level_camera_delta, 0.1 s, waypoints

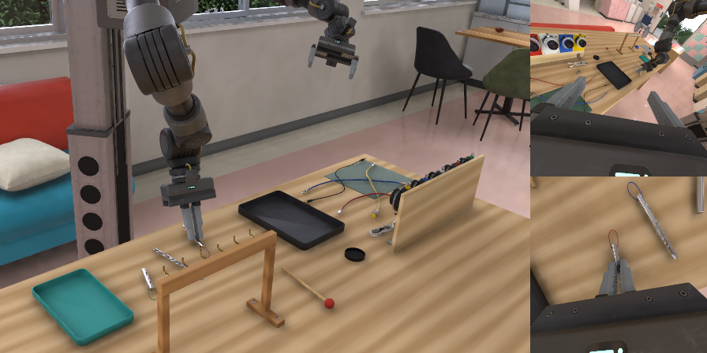R -113 657 1081, 21 92 -34, -86 0 -52, 8. L 214 384 1577, -19 33 -92, -97 -18 13, 110. Camera 678, 3 42 91, 100 -7 0

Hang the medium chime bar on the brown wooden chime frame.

R517437468492504496492 L500500500
